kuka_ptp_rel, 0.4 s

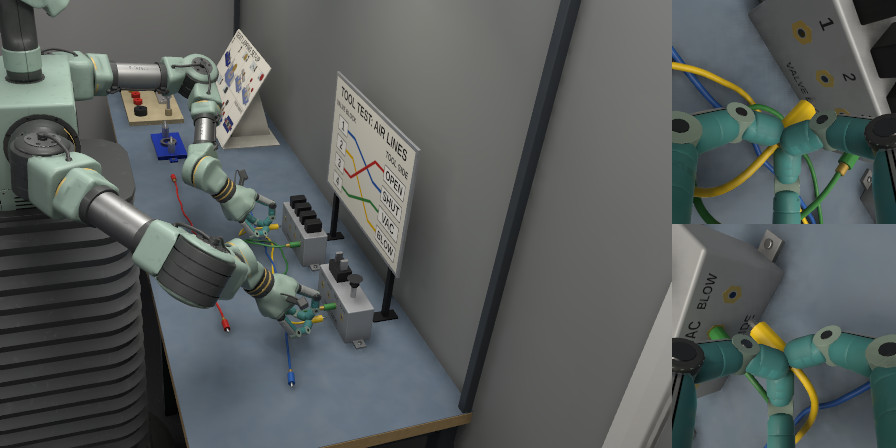R joints 85 60 -123 123 31 -66 -63, 518 -308 54, 69 0 -72, -72 1 -69, 2, tips 0 -6 128, 10 3 133, -10 3 133. L joints 86 18 -122 116 55 -95 -32, 528 61 57, 69 -1 -72, 72 0 69, 3, tips 0 6 128, 10 -3 133, -11 -4 132. Torso joints 433. Base. Camera 102 -1358 974, 34 79 -52, 94 -34 9

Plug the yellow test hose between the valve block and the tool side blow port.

R: PTP_REL {A1 1.36, A2 -0.62, A3 -0.45, A4 -1.75, A5 2.00, A6 2.22, A7 -2.47}
R: GRIP(0.0)
R: SET_index({index_x -1.2, index_y 0.3, index_z -1.0})
R: SET_middle({middle_x 1.8, middle_y 0.0, middle_z -2.7})
L: PTP_REL {A1 -0.05, A2 0.12, A3 0.00, A4 -0.64, A5 -0.37, A6 0.83, A7 -0.71}
L: GRIP(0.0)
L: SET_index({index_x -1.6, index_y -0.3, index_z -1.9})
L: SET_middle({middle_x 1.0, middle_y -0.1, middle_z -1.5})
